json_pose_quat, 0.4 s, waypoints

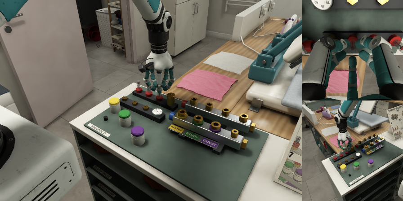R 693 71 87, 0 0 -100, 86 51 0, 28, tips 0 -22 147, 21 -7 146, 13 18 147, -13 18 147, -21 -7 147. Base. Camera 40 -318 538, 69 46 -56, 53 -85 -3
{"arm": {"position": [0.693, 0.071, 0.087], "rotation": [0.001, -0.497, -0.868, 0.001], "gripper": 0.028, "thumb": [0.000, -0.022, 0.147], "index": [0.021, -0.007, 0.146], "middle": [0.013, 0.018, 0.147], "ring": [-0.013, 0.018, 0.147], "little": [-0.021, -0.007, 0.147]}, "base": [0.000, 0.000, 0.000]}

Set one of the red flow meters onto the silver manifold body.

{"arm": {"position": [0.693, 0.071, 0.071], "rotation": [0.000, -0.497, -0.868, 0.001], "gripper": 0.013, "thumb": [0.000, -0.013, 0.147], "index": [0.012, -0.004, 0.146], "middle": [0.009, 0.012, 0.147], "ring": [-0.009, 0.012, 0.147], "little": [-0.013, -0.004, 0.147]}}
